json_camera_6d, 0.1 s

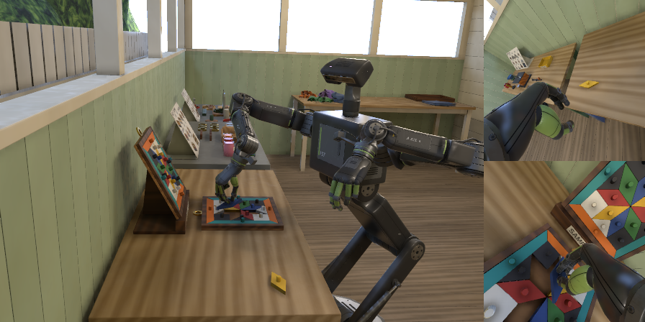R -49 146 1659, 12 93 35, -95 21 -23, 5, tips 15 36 124, 24 53 125, 6 58 125, -10 43 56, -22 42 51. L 286 121 1234, -4 96 28, 70 -17 70, 31, tips 15 -24 124, 24 -70 125, 6 -70 125, -10 -40 66, -21 -39 59. Base. Camera 666, 3 -96 -27
{"right": {"position": [-0.049, 0.146, 1.659], "rotation": [0.291, 0.305, -0.907, -0.949, 0.211, -0.233], "gripper": 0.005, "thumb": [0.015, 0.036, 0.124], "index": [0.024, 0.053, 0.125], "middle": [0.006, 0.058, 0.125], "ring": [-0.010, 0.043, 0.056], "little": [-0.022, 0.042, 0.051]}, "left": {"position": [0.286, 0.121, 1.234], "rotation": [-0.716, -0.219, 0.663, 0.697, -0.171, 0.696], "gripper": 0.031, "thumb": [0.015, -0.024, 0.124], "index": [0.024, -0.070, 0.125], "middle": [0.006, -0.070, 0.125], "ring": [-0.010, -0.040, 0.066], "little": [-0.021, -0.039, 0.059]}, "base": [0.000, 0.000, 0.000]}

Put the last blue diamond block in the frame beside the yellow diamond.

{"right": {"position": [-0.049, 0.154, 1.661], "rotation": [0.294, 0.307, -0.905, -0.948, 0.214, -0.236], "gripper": 0.000, "thumb": [0.016, 0.045, 0.121], "index": [0.023, 0.049, 0.124], "middle": [0.006, 0.054, 0.123], "ring": [-0.010, 0.043, 0.056], "little": [-0.021, 0.042, 0.051]}, "left": {"position": [0.285, 0.121, 1.234], "rotation": [-0.716, -0.219, 0.663, 0.697, -0.171, 0.696], "gripper": 0.031, "thumb": [0.015, -0.024, 0.124], "index": [0.024, -0.070, 0.125], "middle": [0.006, -0.070, 0.125], "ring": [-0.010, -0.040, 0.066], "little": [-0.021, -0.039, 0.059]}, "base": [0.000, 0.000, 0.000]}
